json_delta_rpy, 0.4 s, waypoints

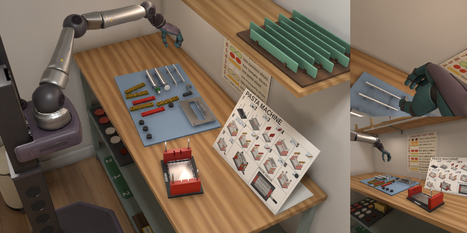R 721 296 218, 0 0 -100, 98 -19 0, 32, tips 15 23 124, 21 70 125, 4 70 125, -12 70 121, -27 72 109. Base. Camera -47 -1334 1290, 33 68 -65, 90 -44 -1

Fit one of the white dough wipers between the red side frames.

{"arm": {"position": {"x": 0.3, "y": -0.1, "z": -101.5}, "thumb": {"thumb_x": 0.3, "thumb_y": 0.1, "thumb_z": -0.9}, "index": {"index_x": 0.0, "index_y": 0.6, "index_z": -0.1}, "middle": {"middle_x": 0.0, "middle_y": -0.1, "middle_z": -0.6}, "ring": {"ring_x": -0.2, "ring_y": 0.2, "ring_z": 0.0}, "little": {"little_x": 0.0, "little_y": 0.2, "little_z": 0.0}}}
